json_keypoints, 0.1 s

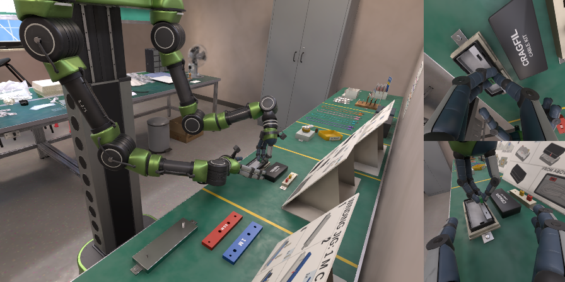R 497 273 61, 35 88 -31, 93 -37 0, 126, tips 0 -75 146, 12 74 147, -12 74 147. L 504 372 56, -9 -10 -99, 78 -62 0, 0, tips 0 7 145, 12 -4 146, -12 -9 147. Base. Camera 902 -555 596, -54 73 -43, 79 61 5
{"right": {"points": [455.0, 167.5, 97.9, 429.7, 300.6, 60.6, 565.3, 246.1, 60.4], "thumb": [0.0, -74.9, 145.6], "index": [11.5, 73.7, 146.7], "middle": [-11.5, 73.7, 146.7]}, "left": {"points": [513.9, 383.9, 175.1, 511.4, 365.5, 56.1, 495.7, 378.0, 56.2], "thumb": [0.0, 6.8, 145.1], "index": [11.5, -4.0, 146.0], "middle": [-11.5, -9.1, 146.6]}, "base": [0.0, 0.0, 0.000]}

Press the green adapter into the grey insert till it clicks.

{"right": {"thumb": [0.0, -74.8, 145.6], "index": [11.5, 73.6, 146.8], "middle": [-11.5, 73.6, 146.8]}, "left": {"points": [514.5, 383.8, 173.6, 511.7, 365.3, 54.6, 495.6, 378.1, 54.8], "thumb": [0.0, 0.5, 142.7], "index": [11.5, -5.6, 146.6], "middle": [-11.5, 4.9, 140.6]}, "base": [0.0, 0.1, 0.000]}
